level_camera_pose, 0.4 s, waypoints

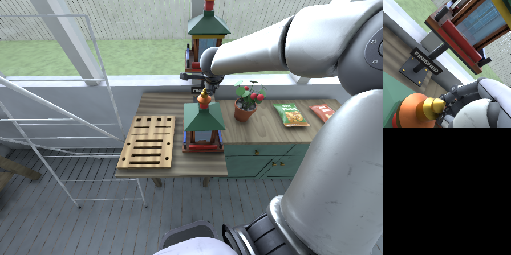R 70 349 453, 1 100 1, 26 -1 97, 0, tips 16 41 99, 23 48 104, 5 39 99, -8 36 47. Base. Head -15 51. Camera 1438, 0 78 63, 100 0 0
R517587363501600501526499597000t500500500i500500500m500500500r500500500 B500500500 E500500

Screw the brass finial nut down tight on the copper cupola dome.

R515588363501600501525499597000t501517491i493483494m499496499
